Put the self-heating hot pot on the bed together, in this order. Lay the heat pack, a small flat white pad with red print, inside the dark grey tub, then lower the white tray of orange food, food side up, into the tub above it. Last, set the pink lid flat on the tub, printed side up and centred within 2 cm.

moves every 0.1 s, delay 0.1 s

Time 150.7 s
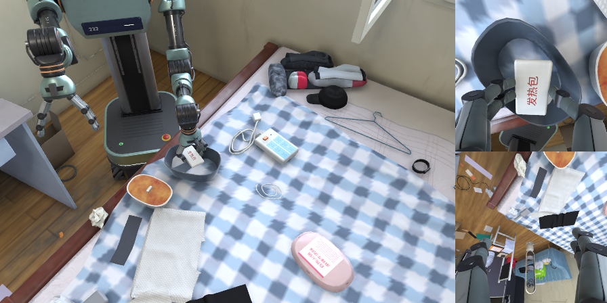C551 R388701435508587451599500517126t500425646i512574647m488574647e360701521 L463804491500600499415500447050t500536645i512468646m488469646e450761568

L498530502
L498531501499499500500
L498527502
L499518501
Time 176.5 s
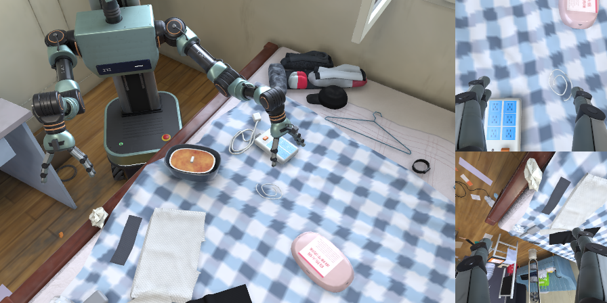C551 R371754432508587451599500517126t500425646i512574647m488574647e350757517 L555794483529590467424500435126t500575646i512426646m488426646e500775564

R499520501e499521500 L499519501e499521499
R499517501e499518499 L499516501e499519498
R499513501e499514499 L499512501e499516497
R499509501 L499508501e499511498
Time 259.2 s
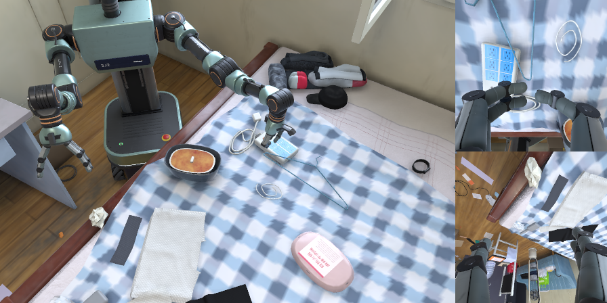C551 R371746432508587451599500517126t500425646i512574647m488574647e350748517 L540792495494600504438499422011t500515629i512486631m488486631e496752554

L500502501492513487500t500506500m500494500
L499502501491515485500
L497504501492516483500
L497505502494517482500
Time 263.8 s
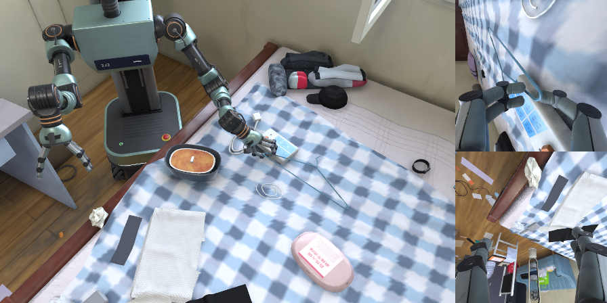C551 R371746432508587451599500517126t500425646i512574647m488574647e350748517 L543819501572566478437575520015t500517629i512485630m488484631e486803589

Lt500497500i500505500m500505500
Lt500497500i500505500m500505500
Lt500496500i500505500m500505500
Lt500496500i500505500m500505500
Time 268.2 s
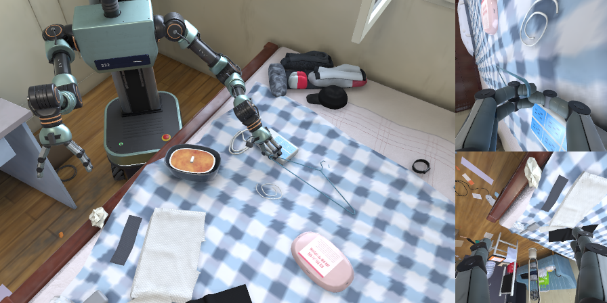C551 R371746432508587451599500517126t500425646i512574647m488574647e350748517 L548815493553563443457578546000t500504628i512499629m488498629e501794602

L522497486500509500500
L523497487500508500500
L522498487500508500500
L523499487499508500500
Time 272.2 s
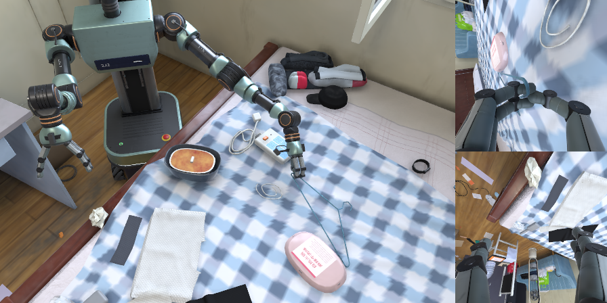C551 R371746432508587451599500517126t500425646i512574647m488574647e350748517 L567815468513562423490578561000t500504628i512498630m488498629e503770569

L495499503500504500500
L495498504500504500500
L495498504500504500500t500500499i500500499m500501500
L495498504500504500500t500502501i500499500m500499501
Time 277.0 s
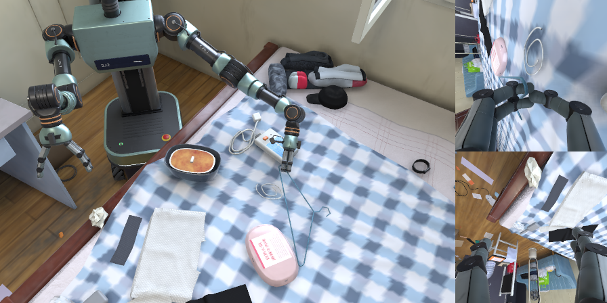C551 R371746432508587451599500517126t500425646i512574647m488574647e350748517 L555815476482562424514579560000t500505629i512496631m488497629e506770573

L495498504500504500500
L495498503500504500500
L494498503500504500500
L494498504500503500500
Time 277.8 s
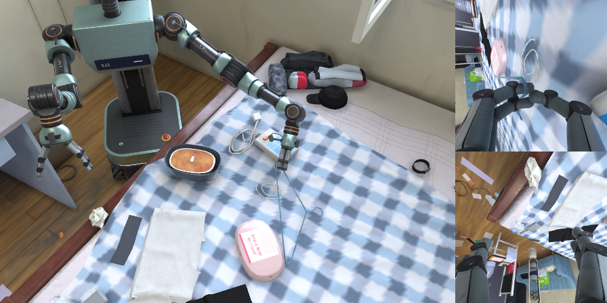C551 R371746432508587451599500517126t500425646i512574647m488574647e350748517 L551815478475562426520579559000t500505629i512496631m488497629e506770574

L499498502500501500500
L499498501t500499499i500502498
hold
Lt500499500i500501499
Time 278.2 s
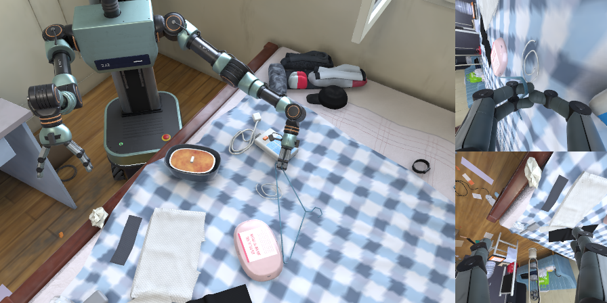C551 R371746432508587451599500517126t500425646i512574647m488574647e350748517 L551815479474562426520578559000t500505628i512496631m488497629e506770574

Lt500500501
L498498502t500500501
L497498504500501500500t500500499
L497498506500503500500t500500499
L497498508500504500500t500499499i500502498
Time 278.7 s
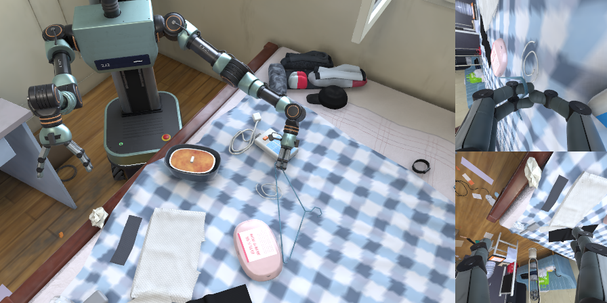C551 R371746432508587451599500517126t500425646i512574647m488574647e350748517 L551815479474562426521578559000t500505628i512496631m488497629e506770575

L497499508500504500500t500498499i500503498m500502500
L497499508500503500500t500499500i500502499m500501500
L497498508500503500500t500498499i500503498
L496498508499504500500t500500499i500502499
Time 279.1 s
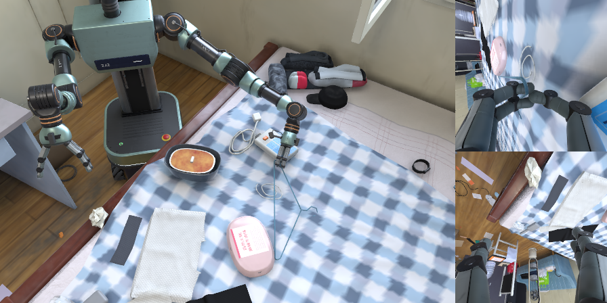C551 R371746432508587451599500517126t500425646i512574647m488574647e350748517 L550815482470562428523578558000t500505628i512496631m488498629e507770575

L495498508499504500500t500500499m500499500
L493499509500503500500t500501500i500501499
L492499509t500498499i500503498m500501500
L490499509t500499499i500502498m500501500
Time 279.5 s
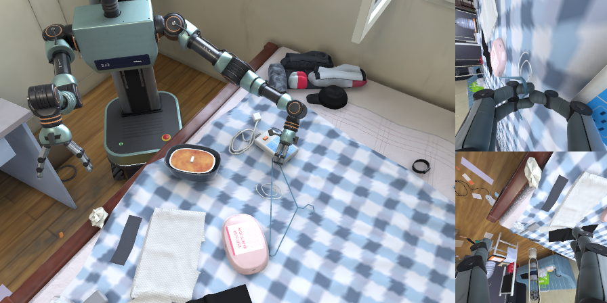C551 R371746432508587451599500517126t500425646i512574647m488574647e350748517 L548815485467562429526578556000t500506628i512496631m488497629e508772579

L487499508499499500500t500498499i500503498
L486499507i500502498
L486499507500498500500i500503498
L486499507500498501500t500498499m500501500
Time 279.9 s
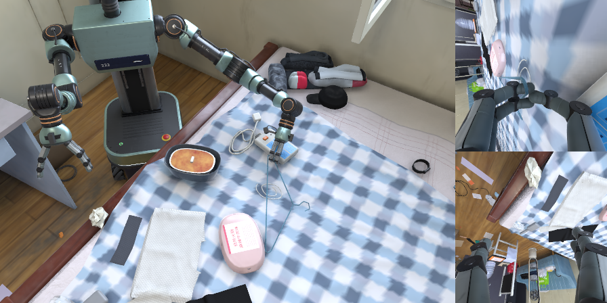C551 R371746432508587451599500517126t500425646i512574647m488574647e350748517 L544815488468562428526578557000t500505628i512497631m488498629e509778588

L486498507499498501500
L487498507499498500500
L488499508499498500500t500499500i500502499m500500501
L489499508499498501500t500500499m500499500
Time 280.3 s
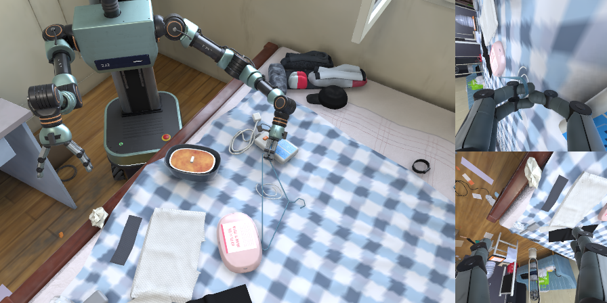C551 R371746432508587451599500517126t500425646i512574647m488574647e350748517 L539815491471562427524578557000t500505628i512497631m488498629e510781598

L491499506t500501500
L495499503500499500500t500499499i500502498m500500499
Li500503498m500501500
Lt500498499
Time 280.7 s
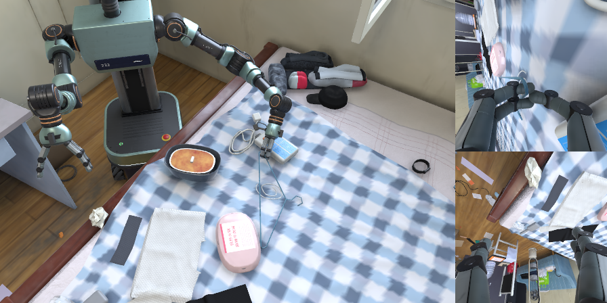C551 R371746432508587451599500517126t500425646i512574647m488574647e350748517 L536815493472562427522578558000t500506628i512497631m488497629e512780604

Lt500499499i500502498
L500499501500499500500
L500499500501495500500
L500498500502491500500
L498498500502487500500t500499500i500502499
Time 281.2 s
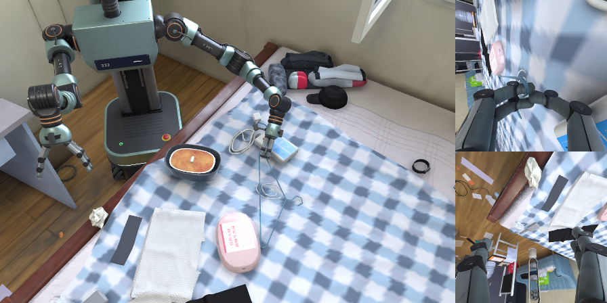C551 R371746432508587451599500517126t500425646i512574647m488574647e350748517 L536815493474563426521578559000t500505628i512497630m488498629e512780605

L498498500502485499500t500501501i500501500m500499501
L499498500501484499500
L500498500500483499500
L499498500500483500500t500498498i500502498m500501499
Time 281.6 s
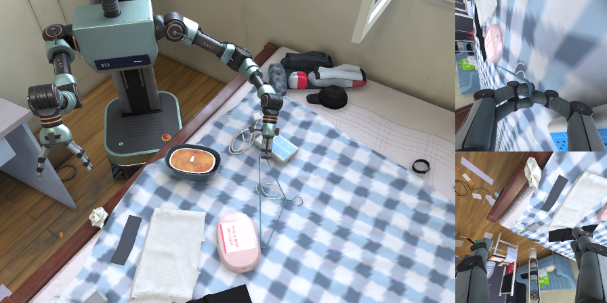C551 R371746432508587451599500517126t500425646i512574647m488574647e350748517 L537815492490565425509576564000t500506628i512498630m488497630e513780610

L499498499500483500500t500492495i500506496m500506496
L499498499499483500500t500487491i500510493m500510493
L499498499499482500500m500510494
L499499500500482500500t500494496i500505497m500506497
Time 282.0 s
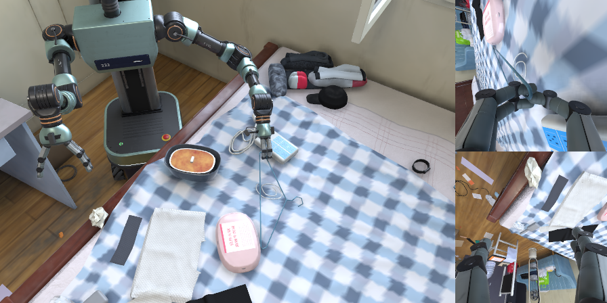C551 R371746432508587451599500517126t500425646i512574647m488574647e350748517 L537815492509565424493576564000t500503626i512500628m488498628e512781613

L499499500500483501500t500496498i500503498m500504498
L500499500501483501500
L500498500501483500500t500496498i500503498
L500498499501482500500
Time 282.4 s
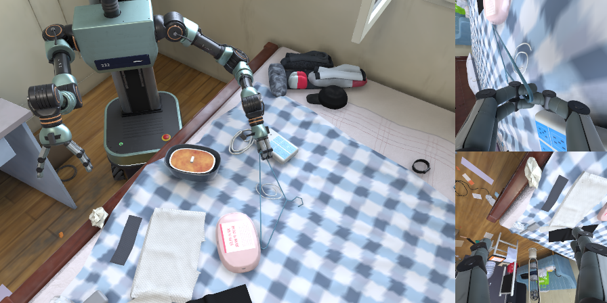C551 R371746432508587451599500517126t500425646i512574647m488574647e350748517 L538815492526565429476576561000t500503626i512500629m488498629e509786611

L500498499501482500500
L500498499501482500500i500503498
L500498499500482499500m500504498
L500499499500482498500
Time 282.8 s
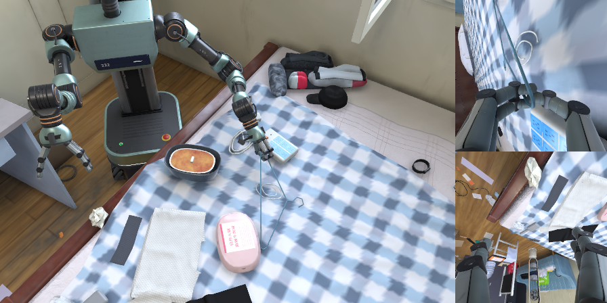C551 R371746432508587451599500517126t500425646i512574647m488574647e350748517 L538815491543566439461575554000t500503627i512500629m488498629e501794604

L501499500499483498500
L501499500499483498500
L504499500498483498500t500497498i500503498
L506498500498483497500
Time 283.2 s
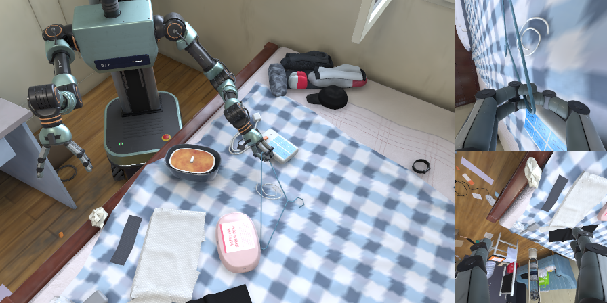C551 R371746432508587451599500517126t500425646i512574647m488574647e350748517 L539815491558565451451576542000t500503627i512500629m488498629e492800595

L512498501498484498500
L519498501499485499500i500502498m500503498
L524499502500486500500
L526499502501486500500i500503498
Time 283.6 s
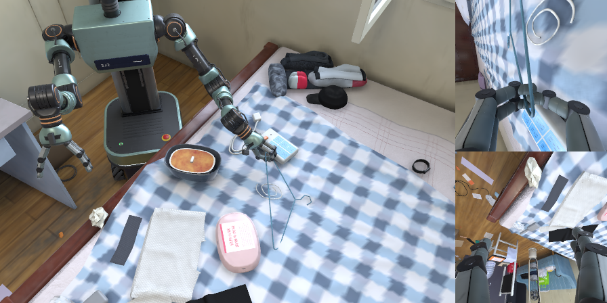C551 R371746432508587451599500517126t500425646i512574647m488574647e350748517 L545815492570562464444578528000t500503626i512499629m488499629e487801587

L526498503500486500500t500496498m500504498
L524498503500487499500i500504498
L521498503500489499500i500503498
L517498502500491499500t500498499i500502499m500503498
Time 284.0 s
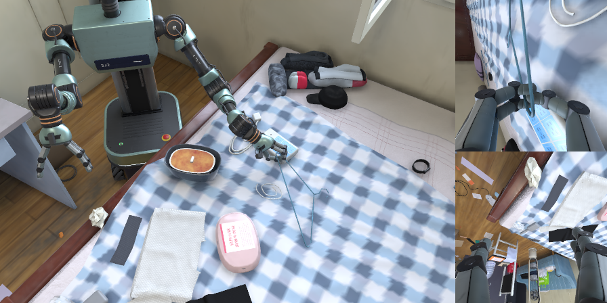C551 R371746432508587451599500517126t500425646i512574647m488574647e350748517 L556815493575563479440578517000t500502626i512499629m488499629e487796578

L511498501499494499500m500502498
L504499501
L501498501500499499500m500503498
Lt500497499i500503498
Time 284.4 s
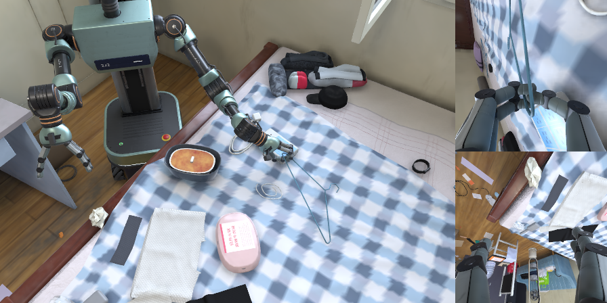C551 R371746432508587451599500517126t500425646i512574647m488574647e350748517 L561815493577562486439579511000t500502627i512499629m488499629e488794574

hold
L503498504500499500500
L512495509500497500500t500498499i500502499m500503498
L521494515500494500500m500502498
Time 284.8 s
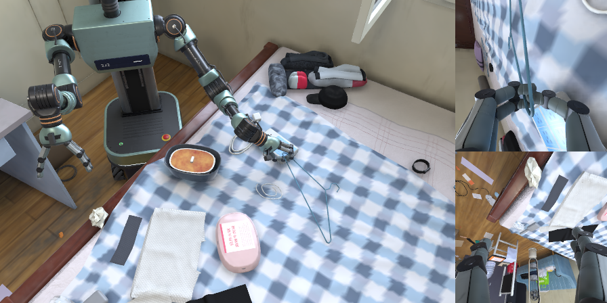C551 R371746432508587451599500517126t500425646i512574647m488574647e350748517 L562815493578562487439579511000t500502627i512499629m488499629e488793574

L525493518500493500500
L525495519500493500500m500503498
L526495519500492500500
L525496519500492500500
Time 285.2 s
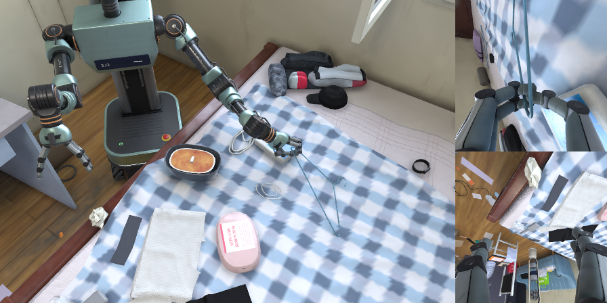C551 R371746432508587451599500517126t500425646i512574647m488574647e350748517 L572813500578562494439579505000t500502627i512499629m488498629e493790575

L525497520500493500500
L525498521500493500500
L524499522500493500500
L523498523500493500500t500499500i500501499m500502499
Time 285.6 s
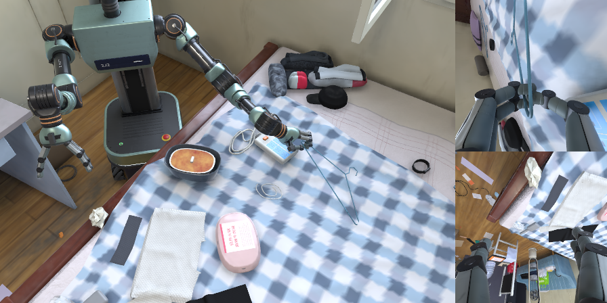C551 R371746432508587451599500517126t500425646i512574647m488574647e350748517 L583813508578562502438578499000t500502627i512499629m488498629e497785575

L521499524500493500500t500502501i500499500m500500499
L520499526500493499500t500504502i500498501m500498501
L518500526499494499500t500504502i500497501
L517500527500494500500
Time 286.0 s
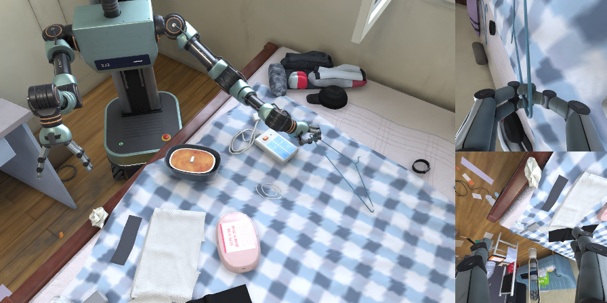C551 R371746432508587451599500517126t500425646i512574647m488574647e350748517 L592813518578562510439579492000t500503627i512498629m488497630e501782577

L516500528500494500500t500503501m500499500
L516499529500494500500m500500499
L515499530500494500500
L514500529500494500500t500498499i500503500m500505498
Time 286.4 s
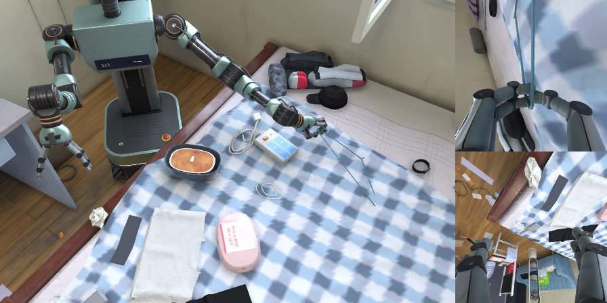C551 R371746432508587451599500517126t500425646i512574647m488574647e350748517 L600814529577562517439579487000t500506628i512497629m488496631e505780582

L515499531500494499500t500491494i500506497m500509495
L515498533501494499500t500485489i500510494m500512492
L515496538501494499500m500510493
L511493537501494499500
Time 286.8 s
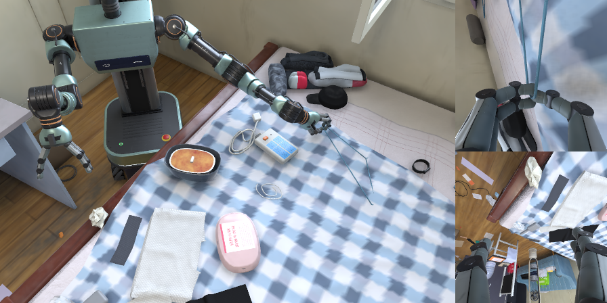C551 R371746431508587451599500516126t500425646i512574647m488574647e350748517 L606816536576562521440578483000t500508630i512500628m488501629e507778584

L507491534i500508495
L502493514t500489493m500507496
R498501499 L498501498t500494497i500504499m500504499
R495503497 L497501492t500495498i500503500
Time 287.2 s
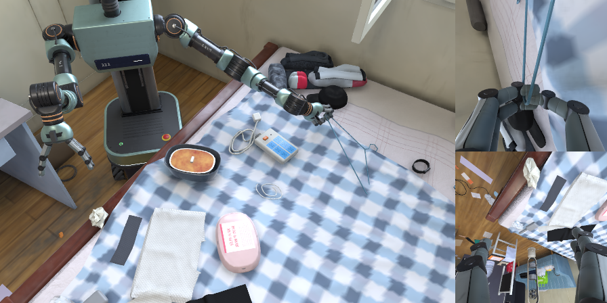C551 R373745433509586451598500518126t500425646i512574647m488574647e351748517 L610814549575561526442579480000t500501625i512503626m488503627e510777590

R495500498 L497499492t500504503i500493504m500493503
hold
Lt500503502
L500498503i500496502m500497502
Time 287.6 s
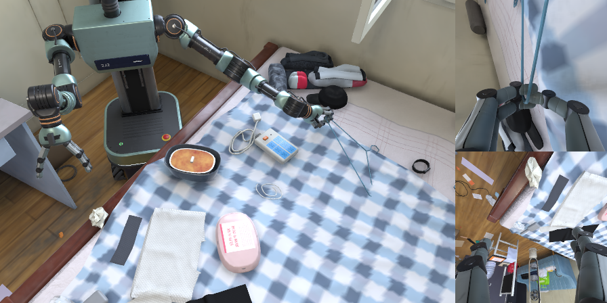C551 R371746432508587451599500516126t500425646i512574647m488574647e350748517 L609815545575561525442579481000t500502628i512501629m488500629e509777588

L500498504t500501501i500497501m500498501
hold
Lt500502501i500497502
L500496501500501500500
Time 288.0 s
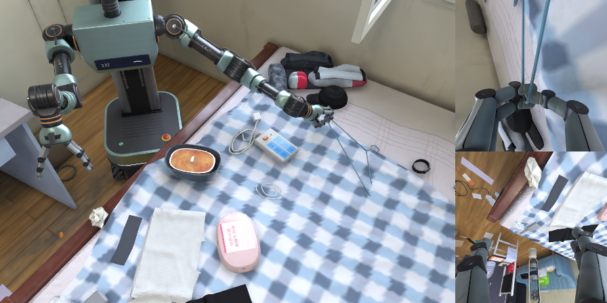C551 R371746432508587451599500517126t500425646i512574647m488574647e350748517 L609815546575561525442579480000t500502627i512500628m488499629e510777588

L502494500500505501500t500502501
L503491499500508501500
L503489498500510500500
L503489498499510500500
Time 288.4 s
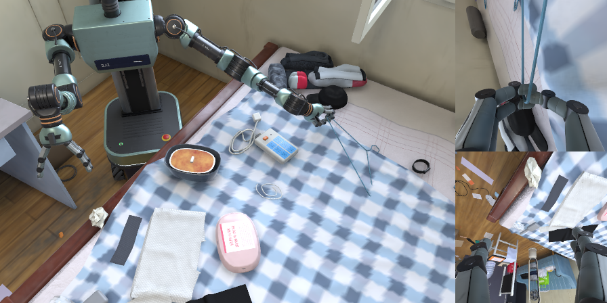C551 R371746432508587451599500517126t500425646i512574647m488574647e350748517 L610813546576562521440579484000t500502627i512500628m488499629e511777591

L503489498499510500500
L504489499500511500500
L504489499500511500500
L504489498500510499500t500493495i500507497m500508497
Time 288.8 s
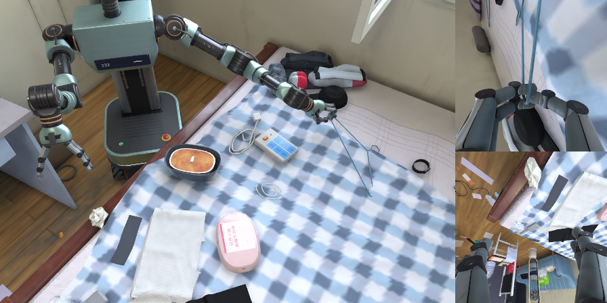C551 R371746432508587451599500517126t500425646i512574647m488574647e350748517 L612810544578562509439579493000t500502627i512500628m488499629e514775599

L504489498500510499500t500495497i500507498m500507498
L504487498500510499500t500494496i500506498m500507498
L505485498499511499500t500492495i500506497m500506497
L506483498499511498500t500490493i500506496m500506496
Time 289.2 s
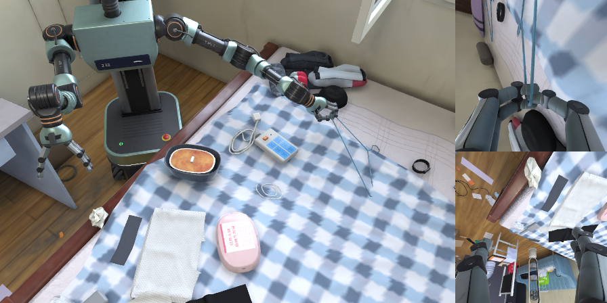C551 R372746432508587451599500517126t500425646i512574647m488574647e350748517 L614807543579562498438579502000t500503628i512503628m488503629e516772606

L506480497499511498500t500488491i500506495m500506495
L507476497500511498500t500486490i500506495
L509473496499511497500
L511469495499511496500
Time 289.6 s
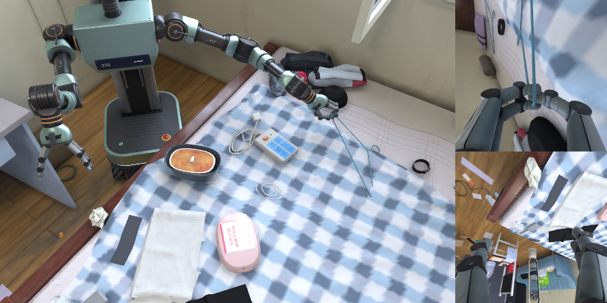C551 R372746432508587451599500517126t500425646i512574647m488574647e350748517 L615806543577562487439579511000t500506629i512506628m488508626e519767612

L513465494499511496500
L515460494499511496500
L497495501500500500500
L496496502500497499500
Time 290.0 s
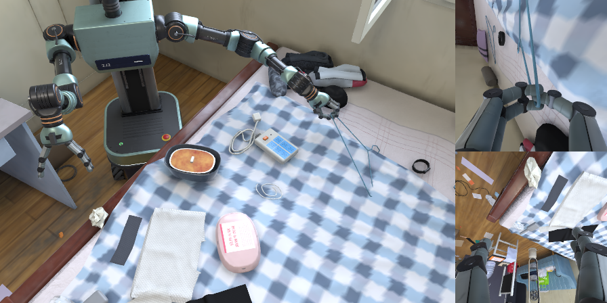C551 R372746432508587451599500517126t500425646i512574647m488574647e350748517 L616805542575562476441578519000t500511628i512509627m488512626e520762617

hold
R499500501
L501489499
L501490499
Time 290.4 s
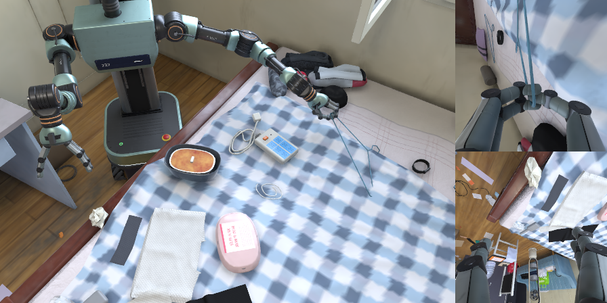C551 R372746432508587451599500517126t500425646i512574647m488574647e350748517 L615807542575562478440578517000t500505628i512506628m488507626e520763617

L500490500
L500491500t500487490i500504495m500502497
L500492501
L499492501t500488490
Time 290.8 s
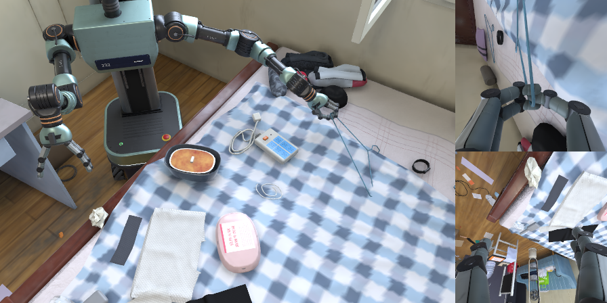C551 R372746432508587451599500517126t500425646i512574647m488574647e350748517 L615807542575562478440578517000t500504628i512505628m488507626e520763617

L499493501t500489491i500504496m500502498
L499493501
L499494501t500490492i500503496m500501498
L499494501
L498495501t500491491i500503496
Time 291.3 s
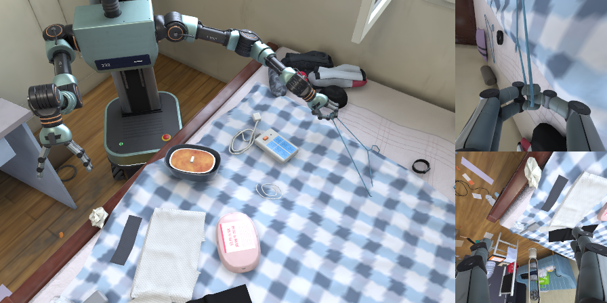C551 R372746432508587451599500517126t500425646i512574647m488574647e350748517 L615807543576562478441579517000t500504628i512504627m488506626e520763617

L500496500500501500500t500491492
L503497497500503500500t500490492i500504496m500502498
L507499493500505500500i500505497m500503499
L510501489500507500500t500490493
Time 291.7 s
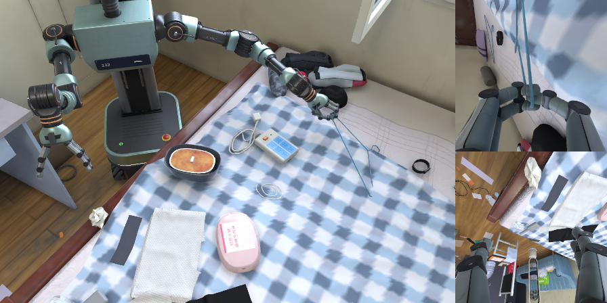C551 R371745432508587451599500517126t500425646i512574647m488574647e350748517 L615808542575562477441579518000t500503626i512504626m488506624e520764616

L513503485500508500500
R499500500 L511501486500507499500t500489494i500505497m500502499
L508499489500506499500
Li500506497
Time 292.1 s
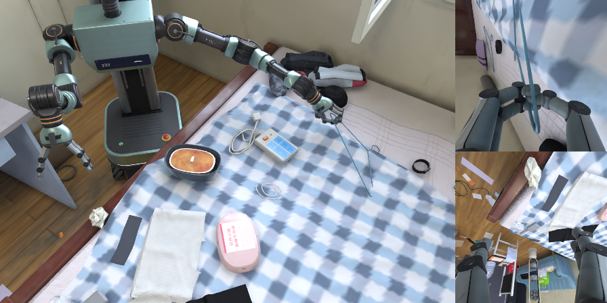C551 R372746432508587451599500517126t500425646i512574647m488574647e350748517 L620811538573562470443578524000t500503626i512504626m488507625e518769608

L501495497t500489493m500503499
L499494498
Li500506496
L499495499t500488492
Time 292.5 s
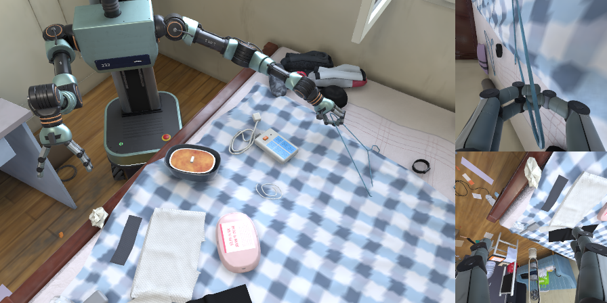C551 R372746432508587451599500517126t500425646i512574647m488574647e350748517 L621811536572562468444579525000t500503627i512505627m488507625e517770606

L501496500
L502498501
L503499503
L503499503
